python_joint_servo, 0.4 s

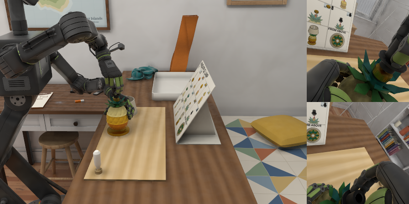R joints 119 23 -114 116 -91 98 -33, 424 -109 209, 1 1 -100, 47 -88 -1, 19, tips 14 28 124, 23 62 125, 6 62 124, -10 41 59, -21 40 53. L joints 30 18 -51 104 46 -41 61, 428 -105 97, -23 -85 -47, -97 26 1, 92, tips 16 11 124, 22 -95 126, 5 -98 126, -12 -97 122, -28 -93 107. Torso joints 464. Base. Camera 458 -1341 650, 10 92 -38, 99 -11 -1
right.servo_j([2.075, 0.406, -1.991, 2.016, -1.581, 1.712, -0.567])
right.gripper.move(0.019)
right.move_thumb(0.014, 0.028, 0.124)
right.move_index(0.023, 0.062, 0.125)
right.move_middle(0.006, 0.062, 0.124)
right.move_ring(-0.010, 0.041, 0.059)
right.move_little(-0.021, 0.040, 0.053)
left.servo_j([0.526, 0.309, -0.899, 1.810, 0.811, -0.723, 1.062])
left.gripper.move(0.092)
left.move_thumb(0.016, 0.011, 0.124)
left.move_index(0.022, -0.095, 0.126)
left.move_middle(0.005, -0.098, 0.126)
left.move_ring(-0.012, -0.097, 0.122)
left.move_little(-0.028, -0.093, 0.107)
torso.move(0.464)
base.move(0.000, 0.000, 0.000)

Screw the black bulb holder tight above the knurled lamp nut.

right.servo_j([2.064, 0.258, -2.105, 1.614, -1.060, 1.815, 0.007])
right.gripper.move(0.005)
right.move_thumb(0.017, 0.045, 0.119)
right.move_index(0.023, 0.055, 0.123)
right.move_middle(0.006, 0.055, 0.122)
right.move_ring(-0.010, 0.042, 0.056)
right.move_little(-0.021, 0.041, 0.052)
left.servo_j([0.522, 0.308, -0.900, 1.808, 0.804, -0.717, 1.058])
left.gripper.move(0.077)
left.move_thumb(0.012, -0.019, 0.128)
left.move_index(0.020, -0.074, 0.126)
left.move_middle(0.006, -0.088, 0.126)
left.move_ring(-0.012, -0.093, 0.123)
left.move_little(-0.028, -0.093, 0.108)
torso.move(0.463)
